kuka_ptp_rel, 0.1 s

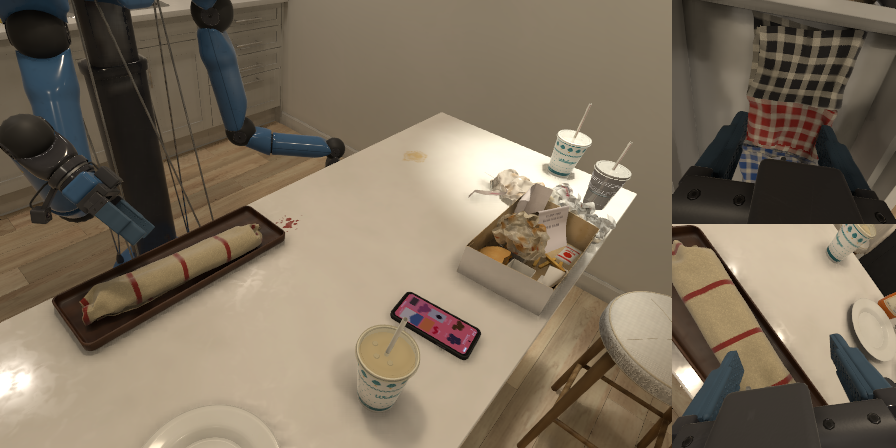R joints 24 26 124 39 -107 -69, 586 -291 1049, 70 35 -62, 71 -43 56, 94. L joints 50 4 83 6 -82 -141, 349 502 600, 13 0 -99, -99 1 -13, 74. Torso joints 573. Base. Camera 1198 -504 1560, -50 60 -63, 72 69 9

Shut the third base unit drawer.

L: PTP_REL {A1 0.23, A2 -0.16, A3 0.78, A4 0.08, A5 -0.56, A6 -0.17}
